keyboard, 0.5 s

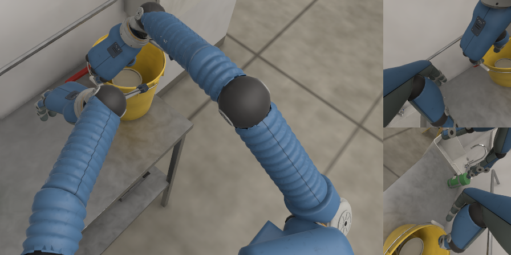R -93 1114 926, -7 84 53, -75 31 -58, 31, tips 27 35 198, 27 114 200, 11 70 119, -19 64 107. L -161 1071 672, 0 100 0, 78 0 -63, 154, tips 26 17 196, 37 -167 199, 7 -168 200, -22 -169 194. Camera 1480, 13 83 54, 99 -15 0

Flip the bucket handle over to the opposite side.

R> a45 f48 w8 i4 q10 l2 L> a1 s1
